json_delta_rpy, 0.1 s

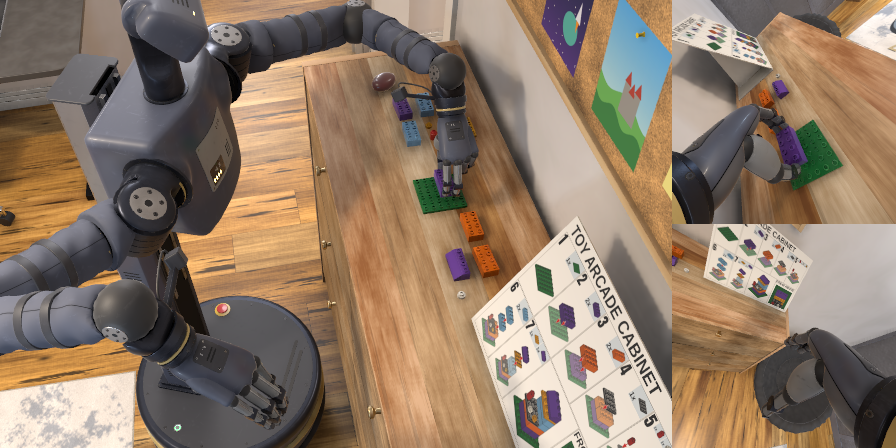R 337 -509 277, 0 0 -100, 100 0 0, 96, tips 15 -12 123, 21 106 124, 4 106 125, -13 107 122, -28 104 102. L 550 151 56, 0 -1 -100, -36 93 -1, 58, tips 15 -10 124, 24 -84 125, 6 -84 125, -10 -41 57, -22 -41 52. Base. Camera 606 -930 1187, -17 62 -77, 97 22 -4

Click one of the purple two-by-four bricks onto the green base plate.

{"left": {"position": {"x": 0.2, "y": 1.6, "z": -4.1}, "grip": 0.45}}
